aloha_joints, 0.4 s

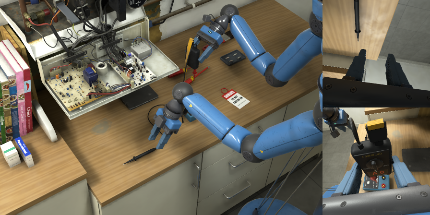R joints 41 16 104 65 -108 115, 517 -344 1064, 51 70 -50, 81 -59 0, 62. L joints -31 27 79 -29 -97 70, 602 31 940, 36 35 -86, -71 71 0, 42. Torso joints 723. Camera 377 1169 2312, 13 -69 -72, -98 -19 1
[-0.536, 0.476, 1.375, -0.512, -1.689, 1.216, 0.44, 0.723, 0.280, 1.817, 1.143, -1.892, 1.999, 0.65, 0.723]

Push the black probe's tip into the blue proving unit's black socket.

[-0.537, 0.479, 1.389, -0.513, -1.703, 1.209, 0.44, 0.726, 0.286, 1.828, 1.151, -1.900, 2.015, 0.55, 0.679]
